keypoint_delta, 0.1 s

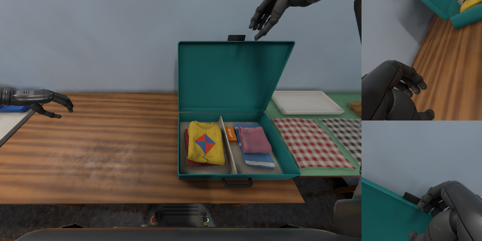R 249 126 481, -27 93 26, 0 -27 96, 41, tips 15 19 124, 21 75 125, 4 75 125, -12 75 121, -27 77 109. L -505 387 350, 17 98 12, -79 21 -58, 36, tips 15 -21 124, 21 -72 125, 4 -72 125, -13 -73 122, -28 -74 110. Base. Head 0 48. Camera 589, 0 78 62, 100 0 0

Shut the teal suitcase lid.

R497500522496498506496500496t500503500i500498500m500500500r500499500l500500500 L500500500497501497504499502t500500500i500500500m500501500r500500500l500500500 B500500500
